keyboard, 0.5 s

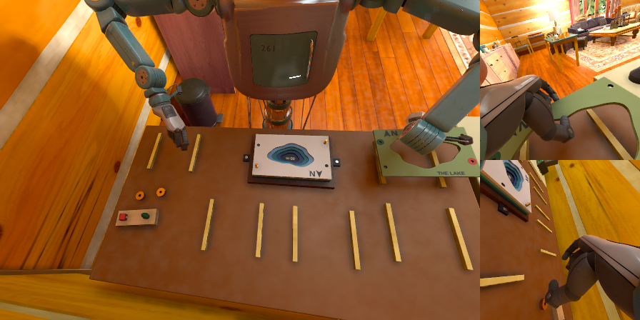R -277 584 362, -15 89 -44, 64 -25 -73, 32, tips 16 14 109, 16 80 109, 6 44 74. L 509 655 387, 48 88 -1, -13 6 -99, 22, tips 17 -21 107, 17 -71 107, 6 -45 63. Base. Camera 722, -11 89 45, 99 12 0

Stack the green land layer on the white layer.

L> a56 r23 s13 k2 q24 l1 x15
